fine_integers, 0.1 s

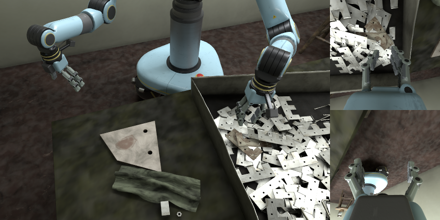R 609 -241 75, -14 0 -99, 0 -100 0, 104. L 524 440 130, 5 -7 -100, 49 -87 8, 33. Camera 1131 456 782, -60 -30 -74, -45 89 0
60931,-24098,7536,-31326,8,2213,10400,52431,44010,12972,29634,7750,402,3279

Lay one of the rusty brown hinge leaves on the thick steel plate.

60399,-24106,3898,-31345,13,2649,10400,52461,44017,10996,29624,7749,406,3279
